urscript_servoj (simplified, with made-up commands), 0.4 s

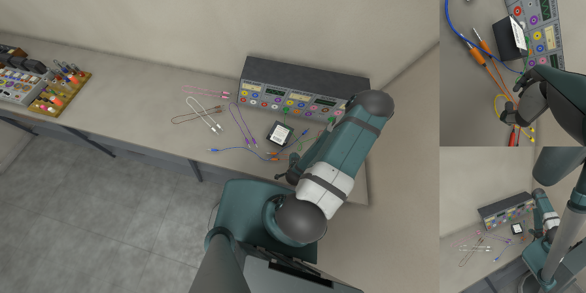R joints 22 69 138 -76 -36, 385 -138 902, 13 -43 -89, 99 12 8, 15, tips 18 26 107, 17 68 107, 7 44 74. Torso joints 850. Base. Camera -2 189 1778, 40 11 -91, 26 -96 0
servoj([0.3784, 1.2118, 2.4052, -1.3221, -0.6342])
rq_move(215)
set_thumb([0.018, 0.026, 0.107])
set_index([0.017, 0.068, 0.107])
set_middle([0.007, 0.044, 0.074])
set_torso([0.850])
set_base([0.000, 0.000, 0.0000])

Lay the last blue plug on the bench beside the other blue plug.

servoj([0.5319, 1.2132, 2.2198, -1.1763, -0.8659])
set_thumb([0.017, 0.026, 0.107])
set_base([0.000, 0.000, 0.0001])
